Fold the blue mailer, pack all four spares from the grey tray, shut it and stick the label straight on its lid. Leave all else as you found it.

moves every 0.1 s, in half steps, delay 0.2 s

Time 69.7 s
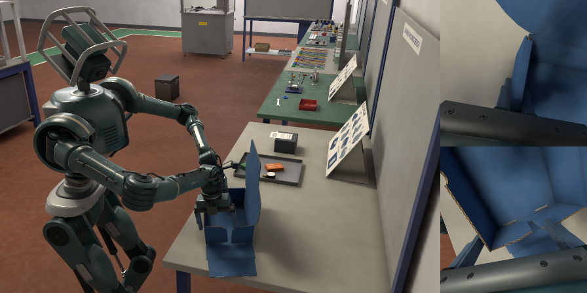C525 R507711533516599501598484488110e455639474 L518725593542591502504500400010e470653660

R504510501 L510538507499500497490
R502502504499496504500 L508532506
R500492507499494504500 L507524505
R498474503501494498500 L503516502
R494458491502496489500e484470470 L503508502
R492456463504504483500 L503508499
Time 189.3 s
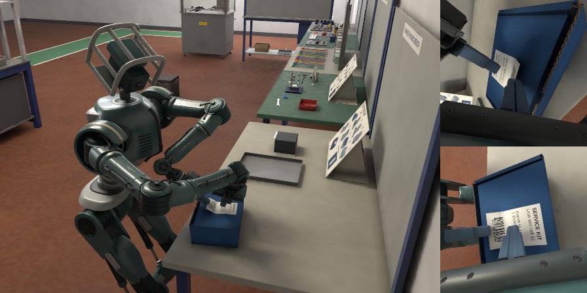C525 R510704558480587546597525494000e463652486 L497704561577563491437577507001e504630607

R500512500
hold
hold
L500500500499500504514
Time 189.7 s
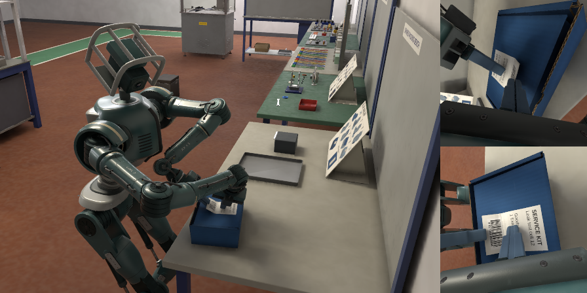C525 R510705558480586546597525495000e463653486 L497704561577563491437577508001e504630607

L500496500
L500496500499500502500
L496496502499500502500
L487492501500500510500
L479488502502500518500
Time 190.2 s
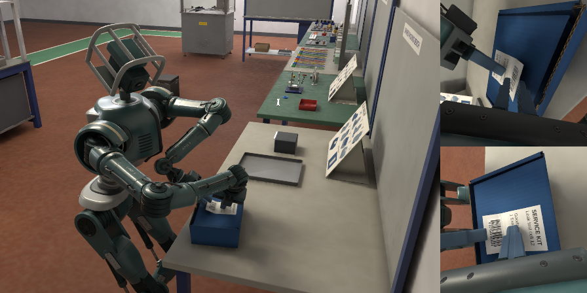C525 R510705558480586546597525495000e463653486 L497704561576564491437577507014e504630607

L476488503502500521500
L473488504503500524500
L476488503503500524500
R501508498 L479488502502502521500
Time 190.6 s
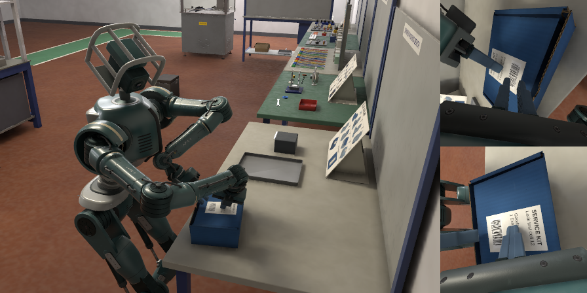C525 R510705558480586546597525495000e463653486 L492702561568573492427568508015e506629611

R509496497 L490490500495502514500
R522486496 L503492499490504508500
R538486494 L520502499487504505500
R545494494 L531512497488504504485
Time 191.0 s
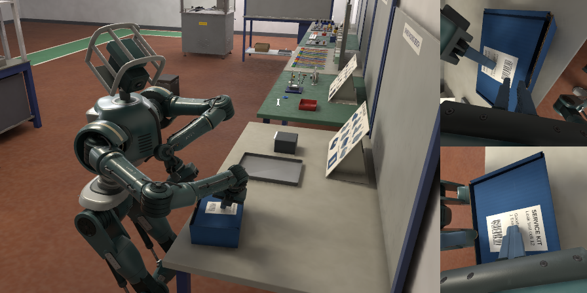C525 R512705558480586546597525495000e464652487 L489699562557581490419558508015e509629616

R531508497 L534524497493502503500
R510516500 L529530496
R497516501 L517530497
R496512499 L507524497
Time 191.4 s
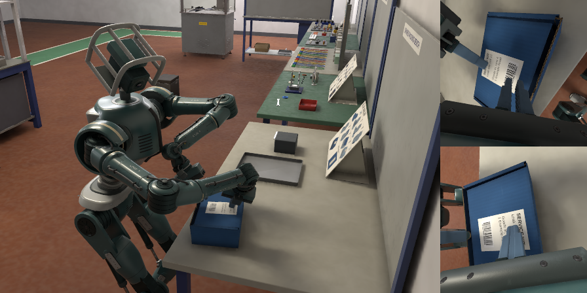C525 R519704557480586546597525495000e467653490 L495702561555582484418556506000e512631622

R496512499 L503520499
R496512499 L503516499
hold
hold
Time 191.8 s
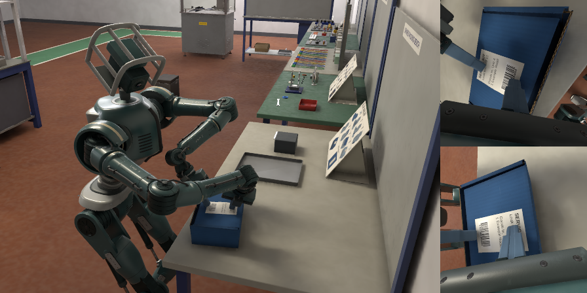C525 R519705557481587546597524494000e467653490 L496707561555582483418557506000e512634622

R496496499e499490497 L503490499
R497478498500500500514e497480493 L503472502499500502515e500476510
R495456487499502494500 L510454514497500505500
R489444470500502490526 L516448530496502509527
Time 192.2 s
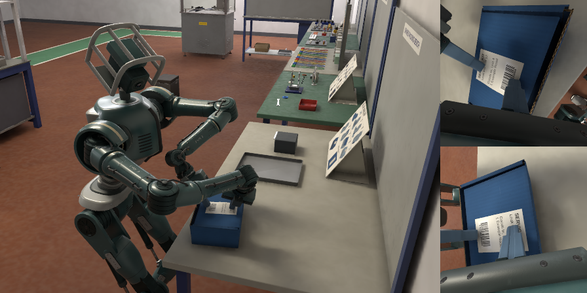C525 R518704557480587546597525495000e466651489 L497706561555582483418556506000e512632623

R483452454499502487500 L524454543496504517500
R479464442499504484521 L530464552495504521522
R476470435497504483500 L533470559493504522500
R474470436498504482518 L531470560493504522518
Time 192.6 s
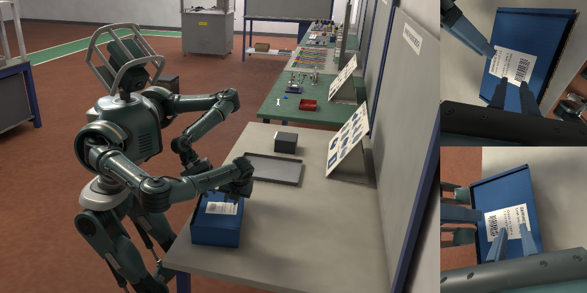C525 R516694549489588546598517493033e458646480 L500696568547586480413549506032e516626641

R474472436498504482500e428484453 L531470560494504523500
R474472436497504483518e429482459 L533470559494504523518
R474470436497504483500 L533470559493504522500
R474470436497504483516 L531472560493504522516e466504603
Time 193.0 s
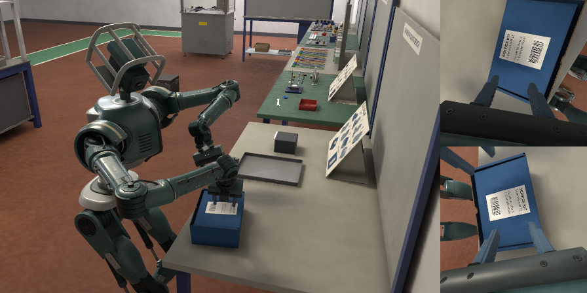C525 R510688536503589545599503489059e443643470 L507689581531591474406534507059e514626668

R475470437498504482500 L533470559494504523500
R476474440499504484500 L530472555495504521500
R482480452499504487500 L524478543496504517500
R488486468498502492500 L516486530498502511500
